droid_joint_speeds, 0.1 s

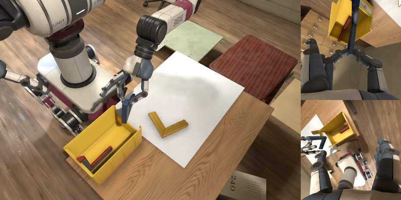R joints 171 94 68 142 108 100 -11, 401 -343 1010, 31 10 -95, -41 -88 -23, 126, tips 0 -75 145, 23 74 147, 0 74 147, -23 74 147. L joints 95 26 104 111 77 60 112, 549 -96 897, 13 -66 -74, 89 40 -21, 7, tips 0 13 144, 23 -89 140, 0 -12 146, -23 -79 145. Torso joints 107. Camera 881 -363 1485, -38 43 -82, 76 66 0

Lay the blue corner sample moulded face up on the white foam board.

[0.00, -0.01, 0.00, 0.00, 0.00, 0.00, 0.01, 0.00, 0.000, 0.000, 0.000, 0.000, 0.000, 0.000, 0.000, 0.000, 0.000, 0.000, 0.000, 0.000, -0.23, 0.60, 0.04, 0.26, -0.18, -0.23, 0.37, 1.00, 0.000, 0.000, 0.000, 0.000, 0.000, 0.000, 0.000, 0.000, 0.000, 0.000, 0.000, 0.000, -0.001]
